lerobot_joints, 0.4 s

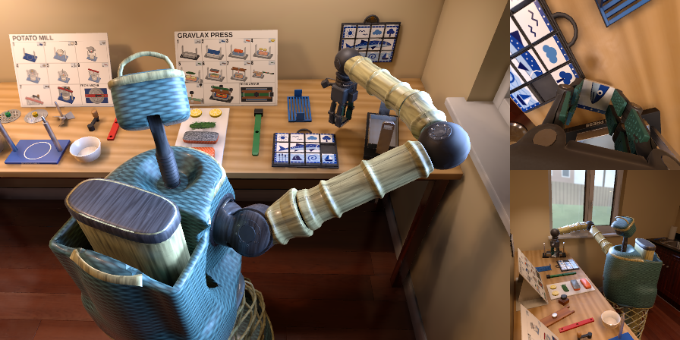R joints 138 54 51 109 -65 -84 -21, 674 -316 85, 1 -1 -100, 91 -41 1, 49. Torso joints 428. Base. Camera -516 -501 997, 64 29 -71, 38 -92 -4
{"j1.pos": 138.2, "j2.pos": 53.9, "j3.pos": 51.1, "j4.pos": 109.0, "j5.pos": -64.9, "j6.pos": -84.5, "j7.pos": -21.4, "grip.pos": 44, "t1.pos": 428.0, "forward.pos": 0.0, "left.pos": 0.0, "turn_left.pos": 0.0}

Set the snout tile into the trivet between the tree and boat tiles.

{"j1.pos": 140.2, "j2.pos": 60.6, "j3.pos": 53.9, "j4.pos": 119.8, "j5.pos": -65.7, "j6.pos": -87.9, "j7.pos": -44.1, "grip.pos": 35, "t1.pos": 427.0, "forward.pos": 0.0, "left.pos": 0.0, "turn_left.pos": 0.0}
